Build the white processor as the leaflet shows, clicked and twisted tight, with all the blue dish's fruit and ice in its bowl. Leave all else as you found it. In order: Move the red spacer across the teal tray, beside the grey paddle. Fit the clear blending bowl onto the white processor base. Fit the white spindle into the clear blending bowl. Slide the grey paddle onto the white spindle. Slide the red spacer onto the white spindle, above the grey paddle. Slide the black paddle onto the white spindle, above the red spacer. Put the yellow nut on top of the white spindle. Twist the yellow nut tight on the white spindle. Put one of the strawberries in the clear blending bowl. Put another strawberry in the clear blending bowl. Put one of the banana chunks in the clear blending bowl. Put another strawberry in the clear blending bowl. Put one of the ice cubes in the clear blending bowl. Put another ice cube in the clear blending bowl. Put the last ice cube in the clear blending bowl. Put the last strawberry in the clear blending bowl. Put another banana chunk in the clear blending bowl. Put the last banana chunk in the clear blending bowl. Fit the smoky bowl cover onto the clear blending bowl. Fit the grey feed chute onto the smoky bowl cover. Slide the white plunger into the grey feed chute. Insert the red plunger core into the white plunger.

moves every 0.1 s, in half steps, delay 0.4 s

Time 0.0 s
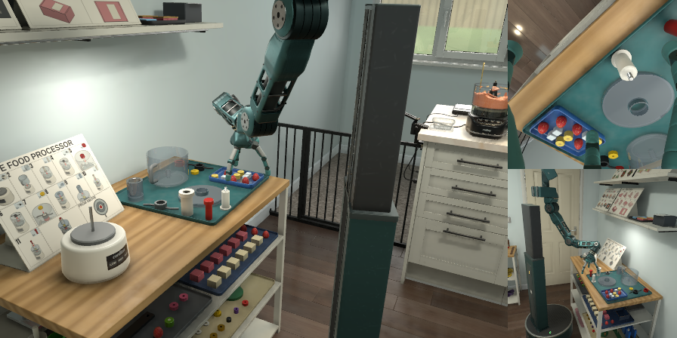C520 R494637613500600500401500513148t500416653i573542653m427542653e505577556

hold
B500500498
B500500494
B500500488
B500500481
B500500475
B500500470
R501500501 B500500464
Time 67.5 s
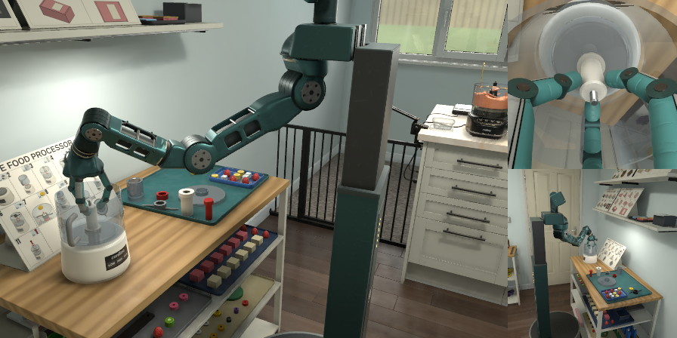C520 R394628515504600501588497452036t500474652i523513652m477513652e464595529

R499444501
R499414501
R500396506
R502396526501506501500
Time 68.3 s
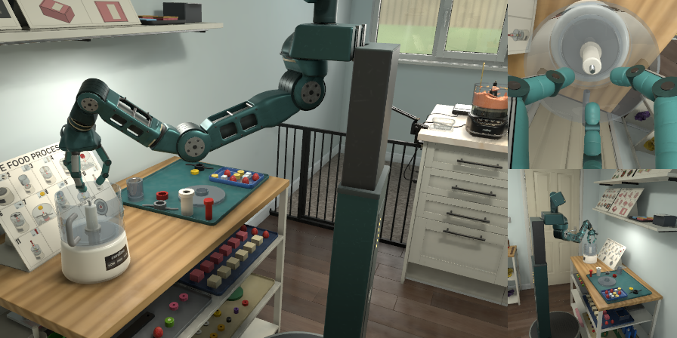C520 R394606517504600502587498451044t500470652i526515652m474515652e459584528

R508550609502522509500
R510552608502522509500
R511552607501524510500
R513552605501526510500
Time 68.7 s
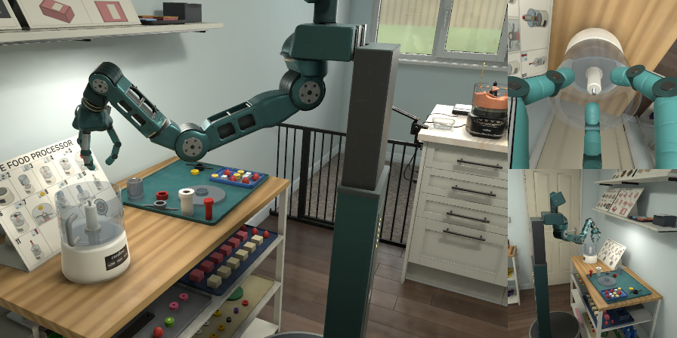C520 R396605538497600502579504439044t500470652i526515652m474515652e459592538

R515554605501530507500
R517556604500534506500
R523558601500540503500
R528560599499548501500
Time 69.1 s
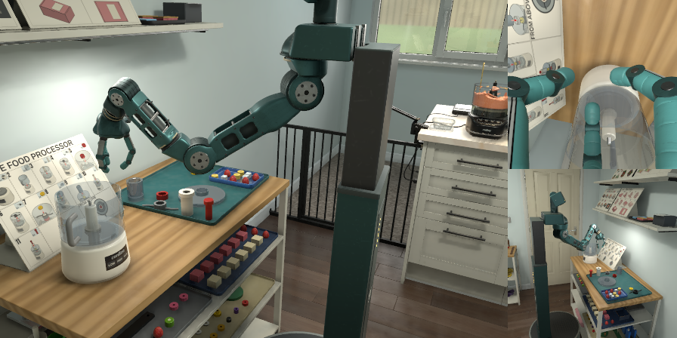C520 R399616561490599503566509426044t500470652i526515652m474515652e465605551

R533560595497556500500
R538558585494560497500
R539556575493562495500
R540552564493562493500
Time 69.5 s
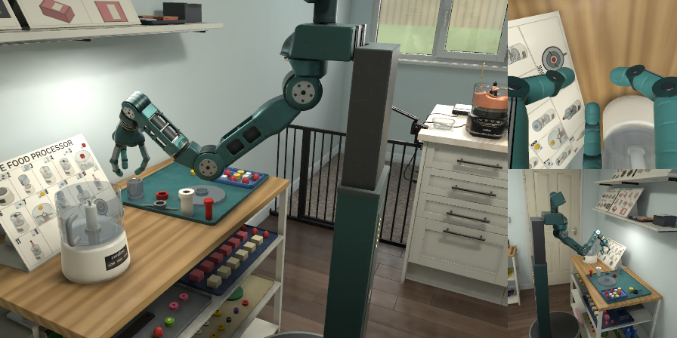C520 R404629583489599506541510409044t500470652i526515652m474515652e471613561

R540550553492562491500
R541552544492558491500
R535556535493550493500
R522554521496532496500
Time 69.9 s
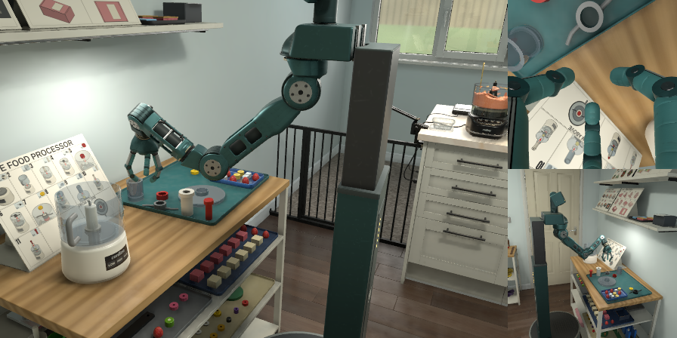C520 R413641600494600505496504400044t500470652i526515652m474515652e473615569

R508544509497512497500
R501524501
R501508499500500500500
hold
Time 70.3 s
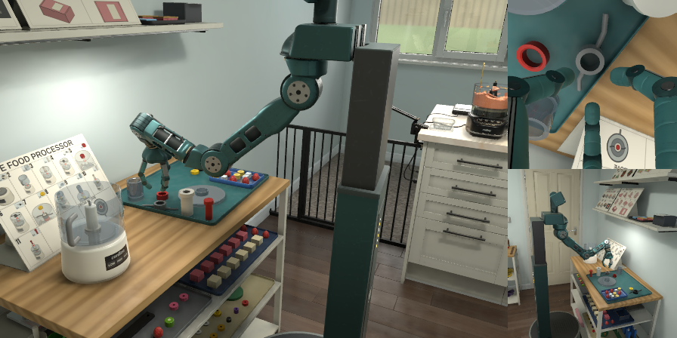C520 R420653607500600500461500408044t500470652i526515652m474515652e475615574

hold
Rt500496500i504502500m496502500
Rt500494500i505503500m494503500
hold
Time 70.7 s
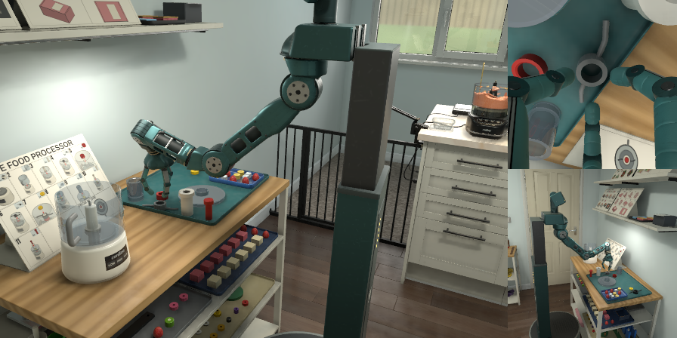C520 R421656607500600500460500408044t500470652i526515652m474515652e475615574

hold
R499504499
R497520500
R497536500
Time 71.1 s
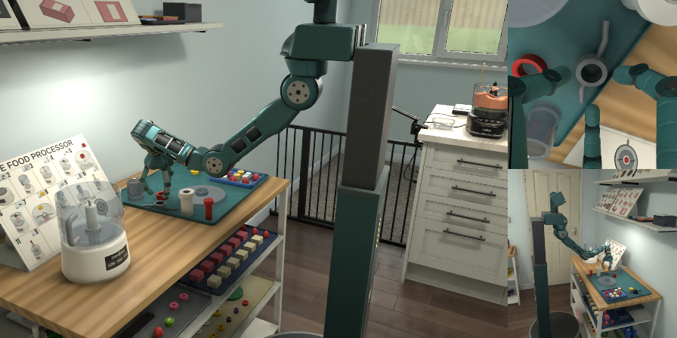C520 R421656607500600500460500408054t500465652i530518652m469518652e475615574

R499544499
R499542499501500501500
R500536500
R500526500
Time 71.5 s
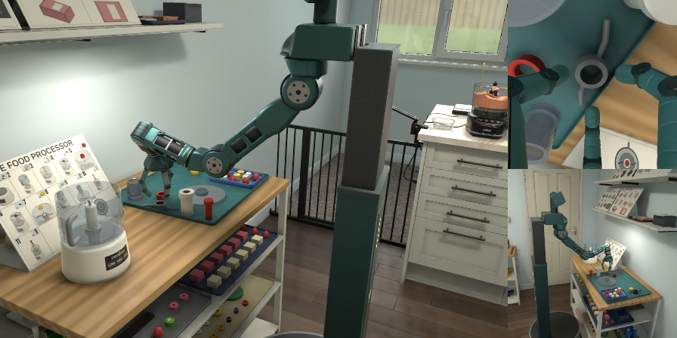C520 R420661607501600500460500408056t500464652i531518652m468518652e475615574

R500514500
hold
hold
hold
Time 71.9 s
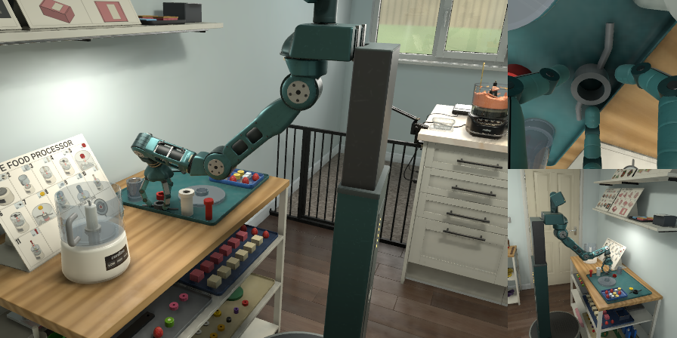C520 R420668607500600500460500408056t500464652i531518652m468518652e477617574

Rt500505500i495497500m505497500
Rt500511500i491495500m510494500
Rt500511500i490494500m510494500
Rt500503499i496497499m505497498
Rt500514494i482490491m520488490
Rt500523488i473484483m530483481
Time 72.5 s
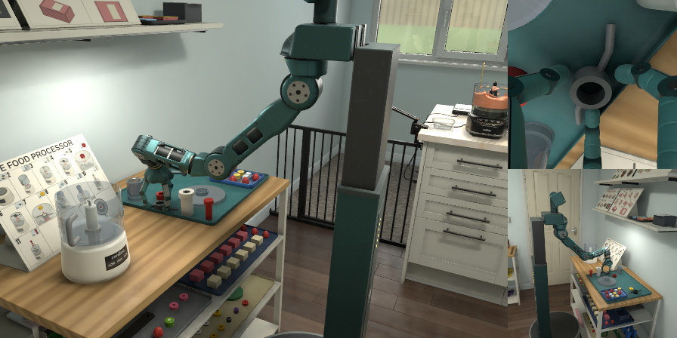C520 R420669607500600500460500408050t500467652i529517652m471517653e477617574

R500486500t500524488i473484483m530483481
R500464500t500526487i470483481m533481479
R492440491500494500500t500528485i467481477m535479476
R481420477501484501500t500530484i465480476m537478474
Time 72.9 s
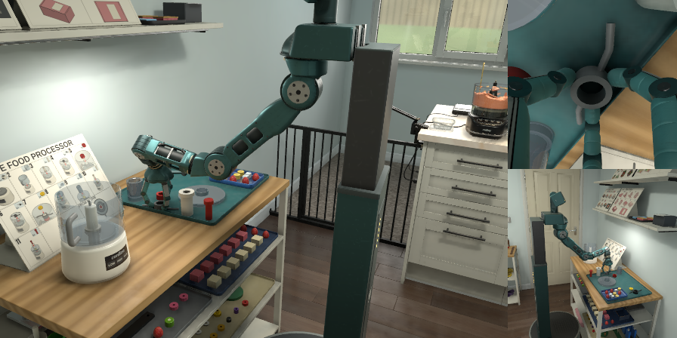C520 R420669607500600500460500408038t500472652i523513651m476514652e477617574

R469408460503474503500
R460404447504466504500
R453404437506460503500
R453408432506458503500
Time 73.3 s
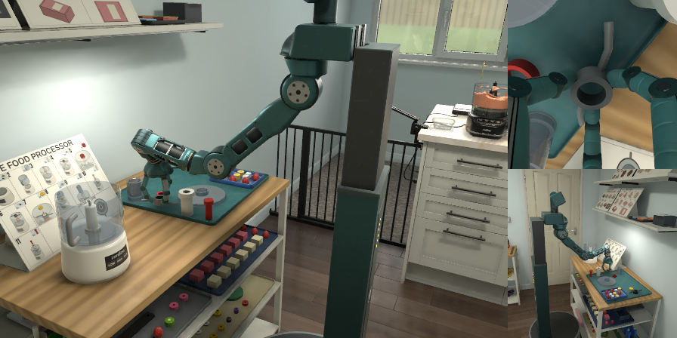C520 R419659606500600500463500407036t500473651i522513651m476514651e475615573

R456412426503458503500
R458416422503460503500
R462422415503462503500
R466428407501462501500
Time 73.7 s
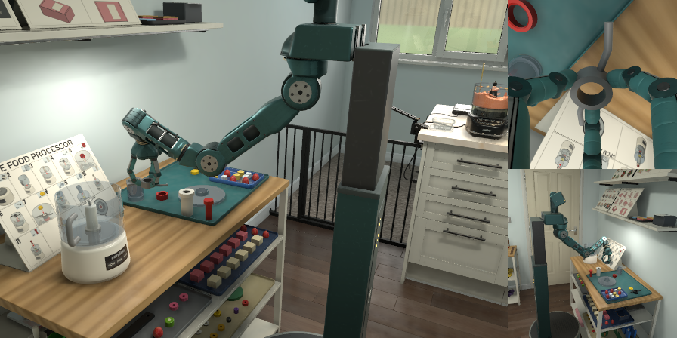C520 R410639594496600503489503401036t500473651i522513651m476514651e468609566

R472436398500464500500
R476446391500466500500
R482458386500470497500
R485466383499472496500
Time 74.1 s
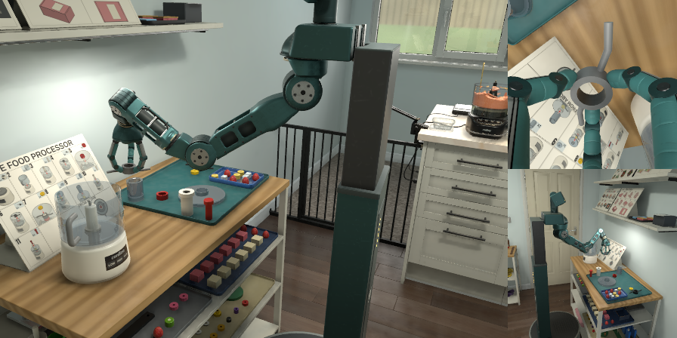C520 R401621577493600504519506402036t500473651i522513651m476514651e461601556

R492476382499474496500
R497486378499478496500
R501494380497482494500
R505500384497484494500
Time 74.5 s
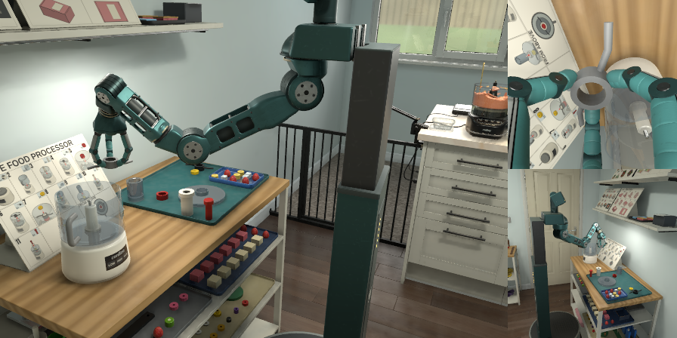C520 R395610553494600503542505410036t500473651i522513651m476514651e458592543

R508510408496488496500i466480476m536478474
R507520439497492497500m536478474
R503518470m536478474
Rm536478474
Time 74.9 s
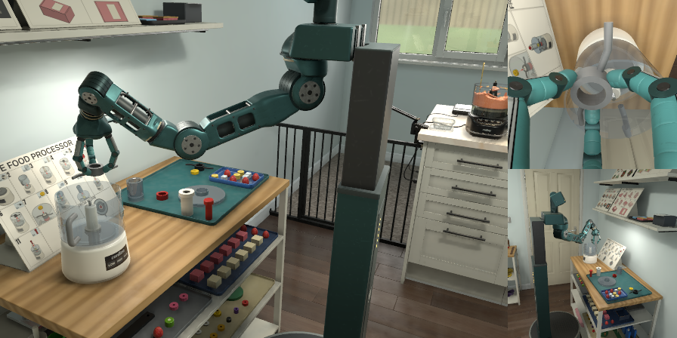C520 R394607526498600502557502418036t500473651i522513651m476514651e459584529

R500500500m536478474
Rm536478474
Rm536477474
Rm536477474
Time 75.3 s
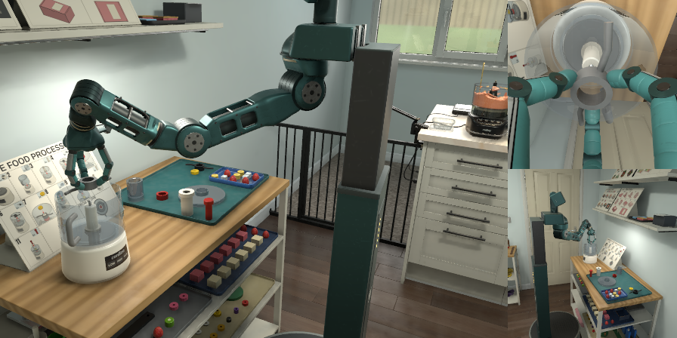C520 R395611515500600501561501420036t500473651i522513651m476514651e460582525

Rm536477474
R499512501m536477474
R499532501500500503500i466480476m536477474
R500548500i466480476m536477474
R500554500i466480476m536477474
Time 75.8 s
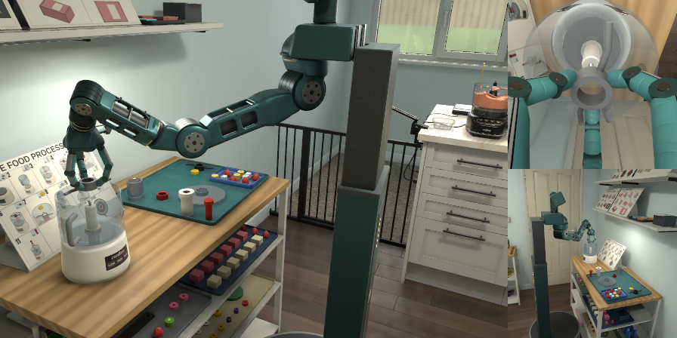C520 R395611515500600500561500420036t500473651i522513651m476514651e460582525

R500546500i466480476m536477474
R500532500i466480476m536477474
R500532500i466480476m536477474
R500542500i466480476m536477474
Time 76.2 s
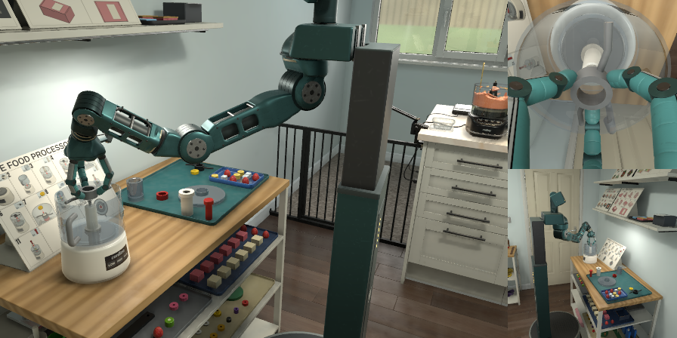C520 R395620515499600500561501420036t500473651i522513651m476514651e462588525

R500554500i466480476m536477474
R500558500i466480476m536477474
R500550500i466480476m536477474
R500536500i466480476m536477474
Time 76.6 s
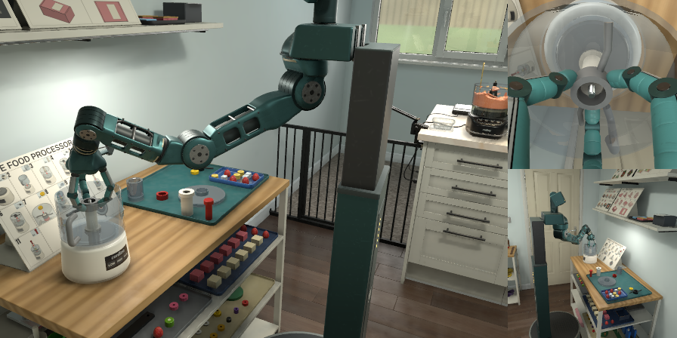C520 R395628515499600500561501420036t500473651i522513651m476514651e463592526

R500518500i466480476m536477474
Ri466480476m536477474
R503502500i466480476m535477474
Ri466480476m535477474
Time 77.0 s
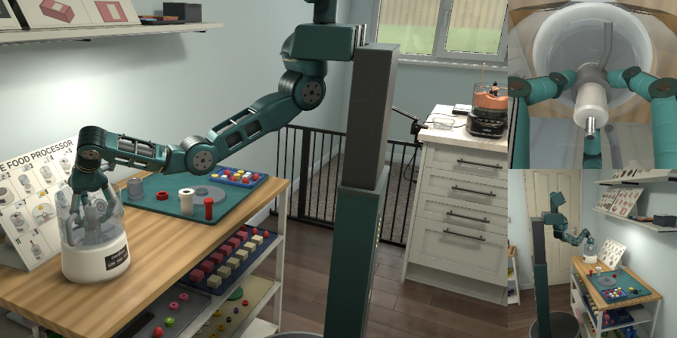C520 R395639515499600501561501420036t500473651i522513651m476514651e465595527

R500502500t500528485i468481478m534477476
Rt500514494i483490492m518488491
Rt500499500i499500500m500500501
Ri501500500m499500500
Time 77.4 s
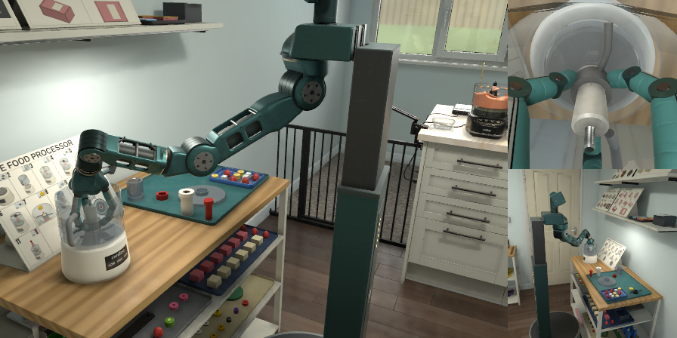C520 R395639515499600501561501420036t500473651i522513651m476514651e465596527

Rt500499500i501501500m499500500
Rt500499500i501501500m499501500
Rt500497500i502501500m498501500
Ri502501500
Rt500499500
Rt500499500i503502500m498501500
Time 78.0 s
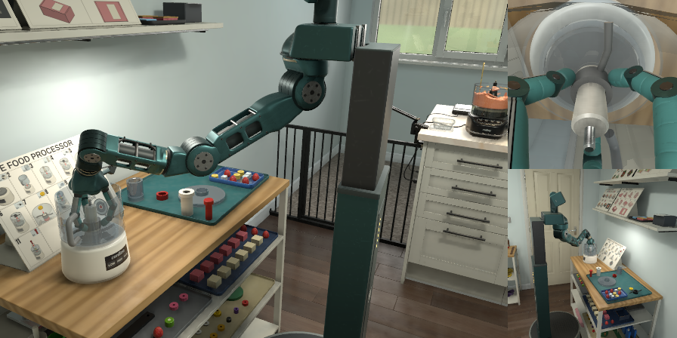C520 R395639515499600500561501420042t500470651i525514651m474515652e465596527

Rt500498501i503502501m498501500
R500482500m498501500
R500454500t500498501i502501501
R500420500
R500392500
R498376504
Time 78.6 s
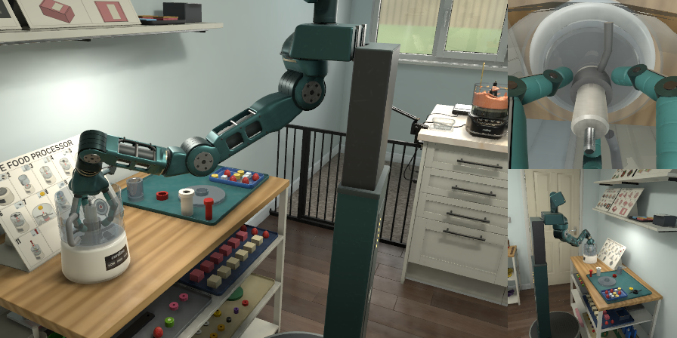C520 R395639515499600500561501420049t500467652i528516652m471517652e465595527

R497372511
R490386536501502499500
R480404570
R477432600500504497500
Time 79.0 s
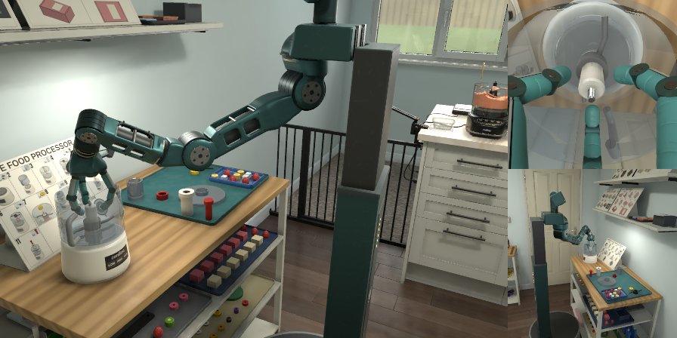C520 R395620515498600500561501420052t500466653i530517652m470517652e461587525

R482454617499504499500
R493482623500504500500
R506510622500504500500
R518538617500504500500
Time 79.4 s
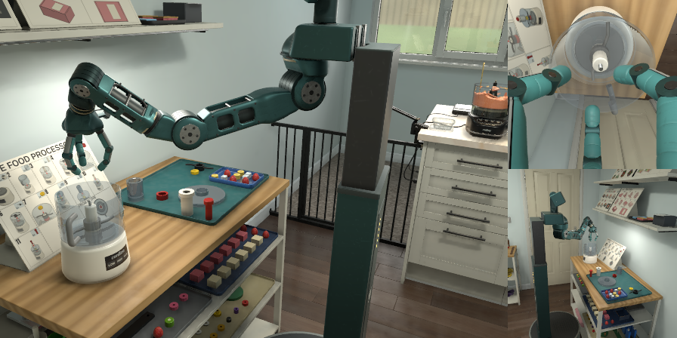C520 R392597525499600501560501420052t500466653i530517652m470517652e455575531

R525558610500506500500
R528568605
R531570602501504499500
R533572603501504499500
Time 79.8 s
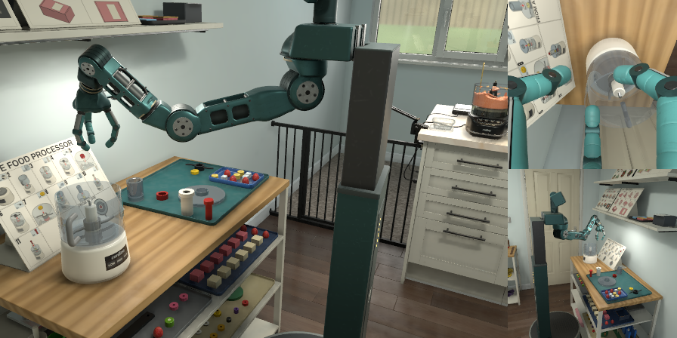C520 R392595552499600500557501418052t500466653i530517652m470517652e453582547

R531572602500504500500
R531572602500504500500
R531572602501504499500
R531570602500504500500
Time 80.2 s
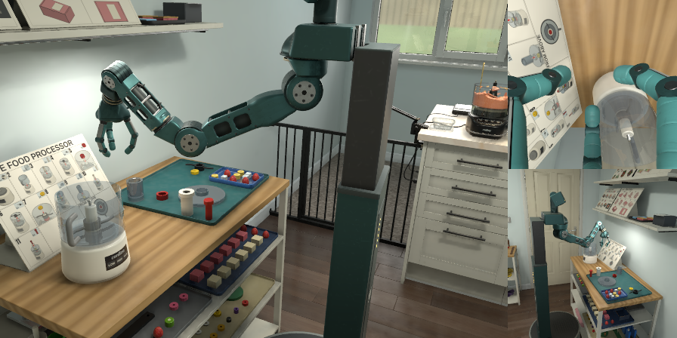C520 R399610574499600500554500416052t500466653i530517652m470517652e460598561

R533570600500504500500
R533570600500504500500
R531572602500504500500
R530574597500504500500
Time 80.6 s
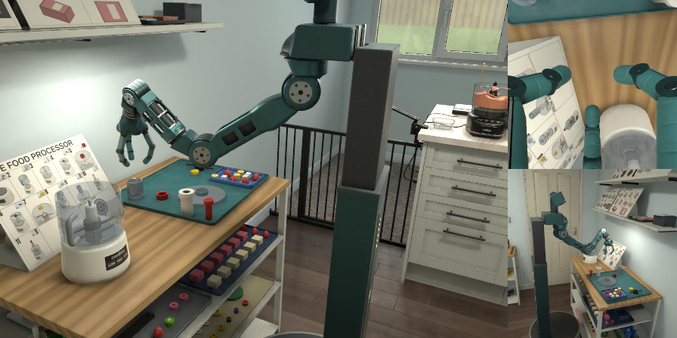C520 R406626597500600500552500414052t500466653i530517652m470517652e469609573

R528576586500504500500
R520572563
R510562532501502501500
R502540509
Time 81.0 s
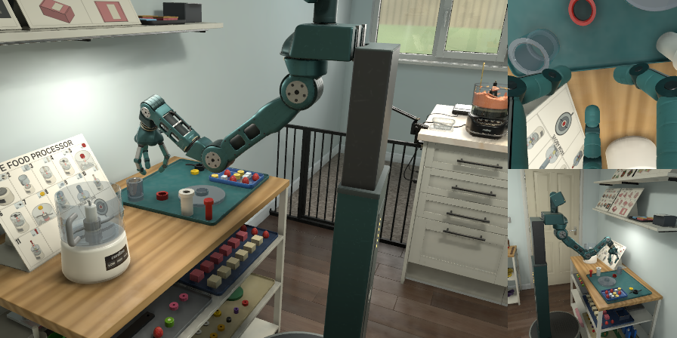C520 R414641619500600499549499413052t500466653i530517652m470517652e477615583

R500516500
hold
R500500500
hold
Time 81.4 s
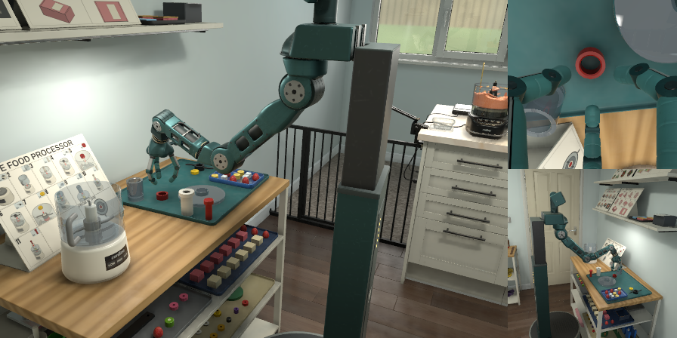C520 R418656630500600499547499412052t500466653i530517652m470517652e482617585

R500512500t500498500i502501500m498501500
R500528500503500500500
R501540499
R500542497
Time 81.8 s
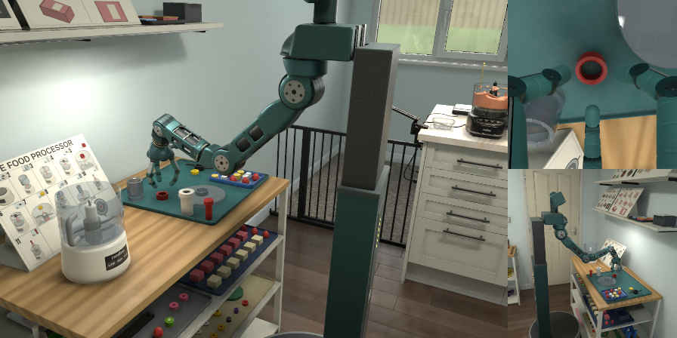C520 R418657630500600499547499412052t500466653i530517652m470517652e482618585

R500540500
R500532500
R500520500
R500508500
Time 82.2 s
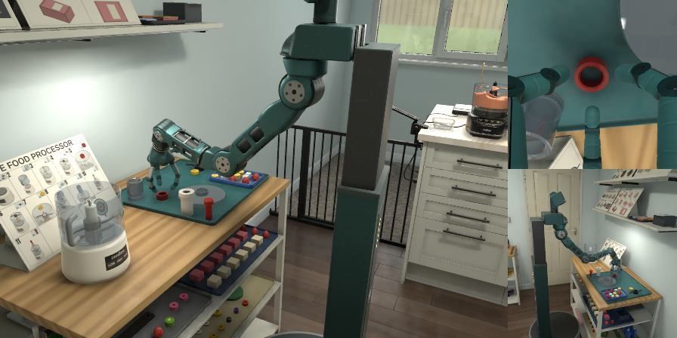C520 R418663630500600501547500412056t500464653i531518652m469518652e484619584

hold
hold
Rt500504500i497498500m502499500
Rt500509500i492495500m507496500
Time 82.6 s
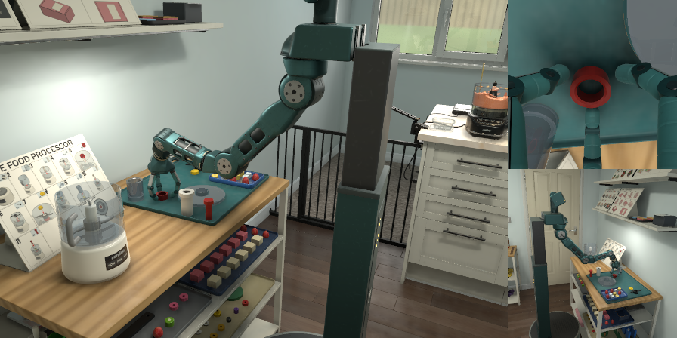C520 R418669630500600501547500412056t500464653i531518652m469518652e484620584

Rt500512500i490494500m510494500
Rt500505500i491495500m510494500
Ri495497500m499500500
Rt500509496i490494495m510494495
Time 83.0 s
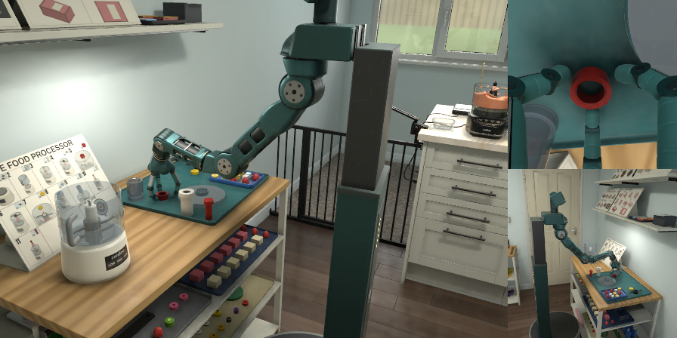C520 R418669630500600501547501412049t500468653i528516653m471517652e484620584

Rt500522490i476486486m524486486
Rt500523490i474485484m528484485
R500494500t500523489i473484483m528483484
R500474500t500524489i472484483m529483484
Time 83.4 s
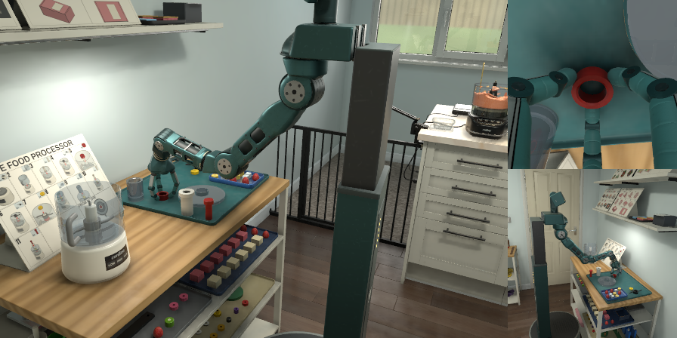C520 R418669630500600501547501412039t500473653i523513653m475515652e484620584

R497450497
R492422486500498500500
R486406470500494500500
R474404445499492499500t500525488i470483481m530482482
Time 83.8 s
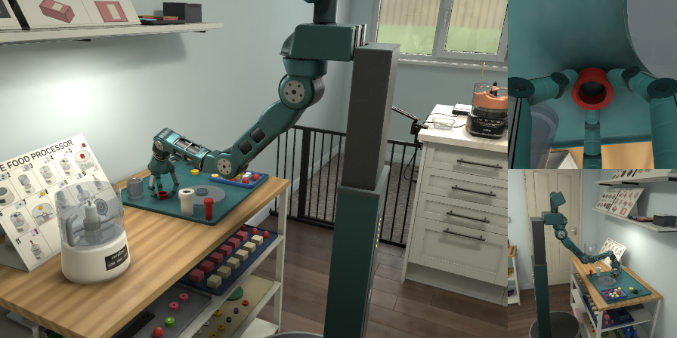C520 R418667630500600501547501412036t500474652i522513652m476514652e484620584

R464412422499488499500t500528485i467481477m534480478
R458418411499486499500t500531482i464479473m537478474
R456424408499486499500t500532481i462478471m538477472
R457426406500486500500t500532482
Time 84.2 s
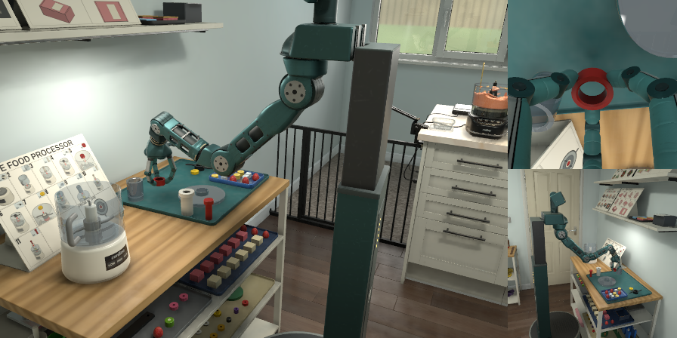C520 R414649623500600501550501414036t500475652i522513652m476514652e479616583

R460428404500486500500m538477472
R463432398499486499500
R466438392499484499500
R471446388500484500500
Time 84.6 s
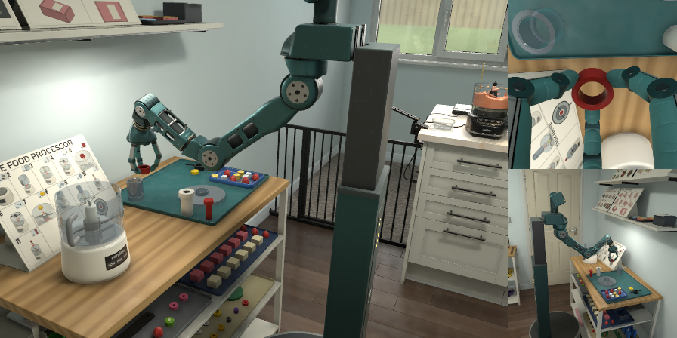C520 R405632603500600501559501420035t500475652i522513652m476514651e470609575

R476452386500484500500
R482458383500482500500
R487464379499482499500
R491472378497484500500
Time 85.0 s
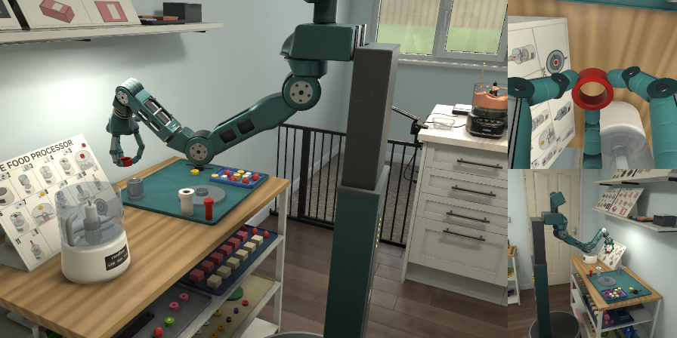C520 R397618580500600501568501427035t500475652i522513652m476514651e461600563

R497480375499484501500
R502488373500482500500
R507494374500482500500
R511500379500482500500
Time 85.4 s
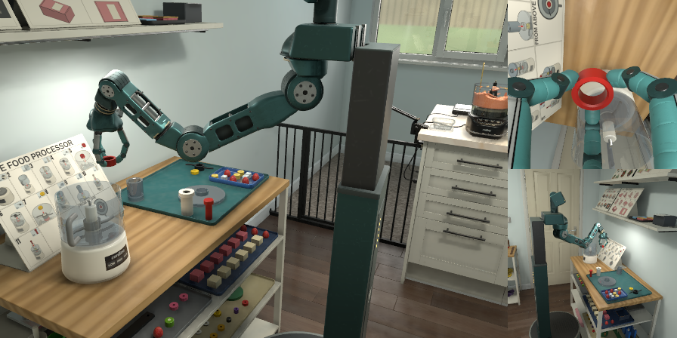C520 R393610554500600500577500436035t500475652i522513652m476514651e458593549

R513506390499484501500
R511512417499490501500
R506516451499494499500
R504512480
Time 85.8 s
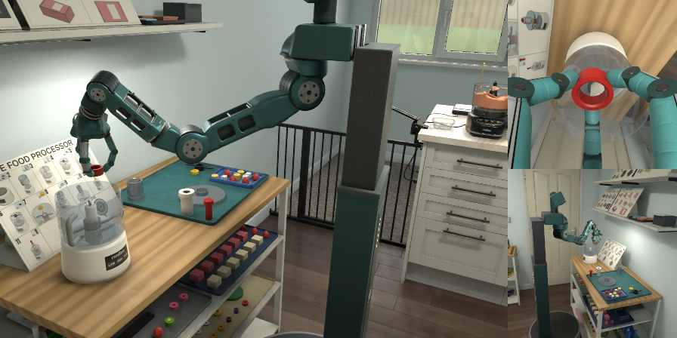C520 R394609527500600501585500447035t500475652i522513652m476514651e460590534

hold
R500500500499500501500
hold
hold
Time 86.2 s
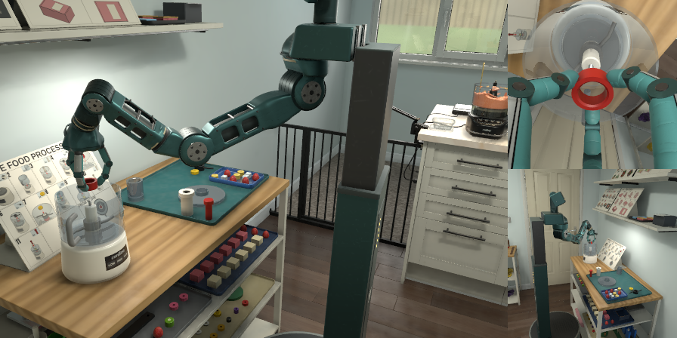C520 R395611514501600501588500452035t500475652i522513652m476514651e462589527

R497520503501500501500
R495542507503500500500
R497552506
R499550501
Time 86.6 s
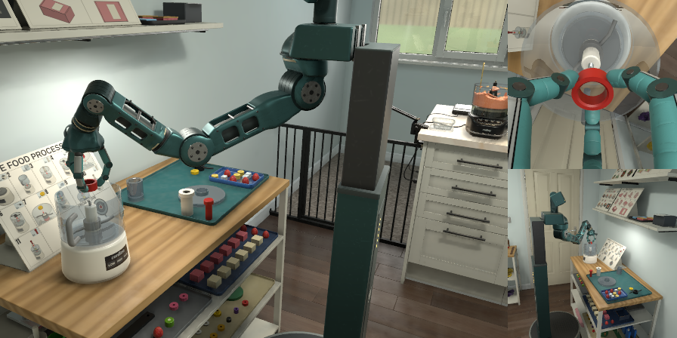C520 R395611514500600500588500452035t500475652i522513652m476514651e462590527

R500540500
R500532500
R500538500
R501548501
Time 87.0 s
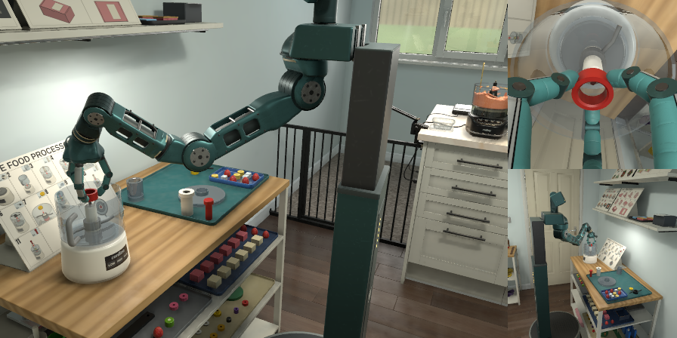C520 R395621515500600502588500452035t500475652i522513652m476514651e464594528

R500544500
R500530500
R500514500
hold
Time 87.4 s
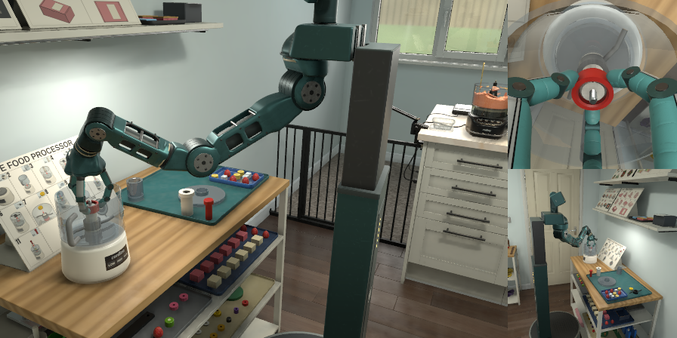C520 R395630515500600501588501452035t500475652i522513652m476514651e466598529

hold
Rt500525488i469483481m530481482
Rt500509497i488494496m511493496
Rt500499500i500500501m500500501
